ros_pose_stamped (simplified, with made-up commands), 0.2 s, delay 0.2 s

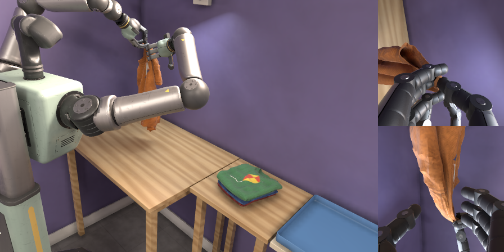R 584 -150 505, 42 81 -41, -89 46 -1, 59, tips 0 -39 145, 23 38 147, 0 38 147, -23 38 147. L 580 -79 547, 78 -10 -62, 56 -33 76, 0, tips 0 3 143, 23 1 144, 0 -13 149, -23 0 143. Base. Camera -549 -923 788, 80 41 -43, 48 -87 6
right_pose: {position: {x: 0.5838, y: -0.1498, z: 0.5050}, orientation: {x: -0.438, y: 0.716, z: 0.279, w: 0.467}}
right_gripper: {position: 0.0595}
right_thumb: {thumb_x: 0.0000, thumb_y: -0.0392, thumb_z: 0.1451}
right_index: {index_x: 0.0230, index_y: 0.0377, index_z: 0.1469}
right_middle: {middle_x: 0.0000, middle_y: 0.0379, middle_z: 0.1469}
right_ring: {ring_x: -0.0230, ring_y: 0.0377, ring_z: 0.1466}
left_pose: {position: {x: 0.5802, y: -0.0787, z: 0.5469}, orientation: {x: 0.745, y: 0.503, z: 0.331, w: 0.288}}
left_gripper: {position: 0.0000}
left_thumb: {thumb_x: 0.0000, thumb_y: 0.0034, thumb_z: 0.1430}
left_index: {index_x: 0.0230, index_y: 0.0006, index_z: 0.1439}
left_middle: {middle_x: 0.0000, middle_y: -0.0129, middle_z: 0.1488}
left_ring: {ring_x: -0.0230, ring_y: 0.0004, ring_z: 0.1431}
base: {forward: 0.0000, left: 0.0000, turn_left: 0.000}

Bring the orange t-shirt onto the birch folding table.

right_pose: {position: {x: 0.5957, y: -0.1273, z: 0.4946}, orientation: {x: -0.437, y: 0.716, z: 0.279, w: 0.467}}
right_gripper: {position: 0.0547}
right_thumb: {thumb_x: 0.0000, thumb_y: -0.0381, thumb_z: 0.1452}
right_index: {index_x: 0.0230, index_y: 0.0356, index_z: 0.1469}
right_middle: {middle_x: 0.0000, middle_y: 0.0359, middle_z: 0.1469}
right_ring: {ring_x: -0.0230, ring_y: 0.0365, ring_z: 0.1466}
left_pose: {position: {x: 0.5801, y: -0.0787, z: 0.5470}, orientation: {x: 0.745, y: 0.503, z: 0.331, w: 0.288}}
left_thumb: {thumb_x: 0.0000, thumb_y: -0.0056, thumb_z: 0.1384}
left_index: {index_x: 0.0230, index_y: 0.0008, index_z: 0.1440}
left_middle: {middle_x: 0.0000, middle_y: 0.0022, middle_z: 0.1428}
base: {forward: 0.0000, left: 0.0001, turn_left: 0.000}
